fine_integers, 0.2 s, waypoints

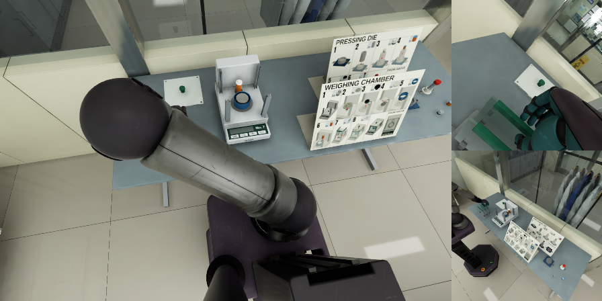R 471 274 132, 4 1 -100, 99 17 4, 21, tips 15 29 124, 21 65 126, 4 65 125, -12 65 122, -28 67 109. Base. Camera 2 146 845, 42 -7 -90, -16 -99 0
47146,27373,13242,20109,23812,527,2087,1513,2916,12445,2094,6499,12560,389,6507,12493,-1243,6507,12172,-2768,6750,10932,0,0,0

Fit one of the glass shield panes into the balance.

47141,27368,13245,20102,23809,520,1017,1513,3516,12445,2094,5899,12560,389,6107,12493,-1243,6007,12173,-2768,6250,10932,6,-18,-1
